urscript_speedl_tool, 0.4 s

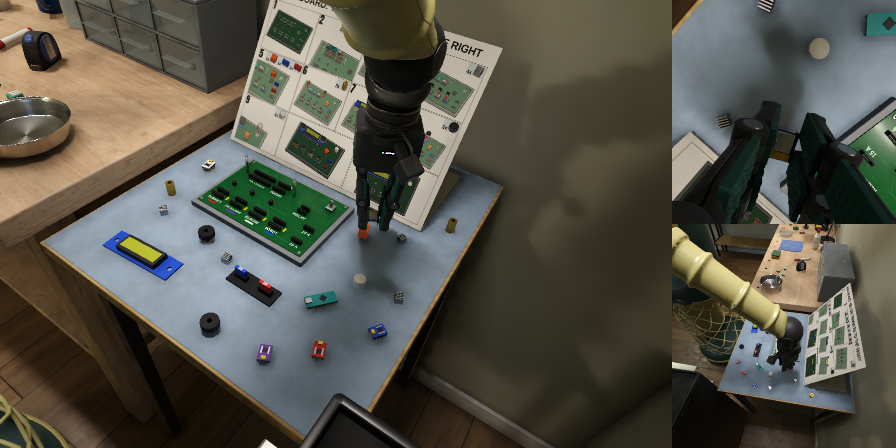R 91 408 454, 1 100 -1, -100 1 4, 17. Base. Camera 494, 6 70 72, 100 -9 0

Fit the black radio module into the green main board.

speedl(in_tool([-0.091, 0.137, -0.002, 0.00, 0.02, 1.84]), a=5)
rq_move(236)
set_base([0.000, 0.000, 0.000])
